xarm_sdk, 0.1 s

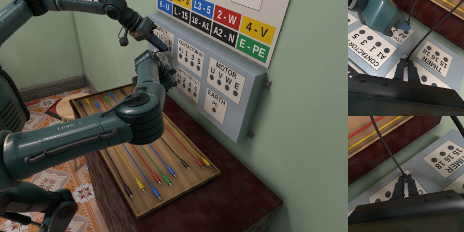R 646 37 994, 68 32 -66, 1 90 44, 11. L 645 116 1099, 67 -34 -66, 0 89 -45, 11. Base. Camera 190 -631 1465, 45 64 -62, 84 -54 5
right.set_servo_cartesian([645.6, 36.6, 993.9, 146.3, 37.1, 157.5])
right.set_gripper_position(83)
left.set_servo_cartesian([645.4, 115.9, 1099.1, -145.6, 36.9, -157.9])
left.set_gripper_position(83)
base.move(0.0, 0.0, 0.0)

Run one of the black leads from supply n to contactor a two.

right.set_servo_cartesian([651.9, 35.5, 994.6, 146.3, 37.3, 157.4])
right.set_gripper_position(0)
left.set_servo_cartesian([650.9, 116.5, 1099.8, -145.8, 37.1, -158.0])
left.set_gripper_position(0)
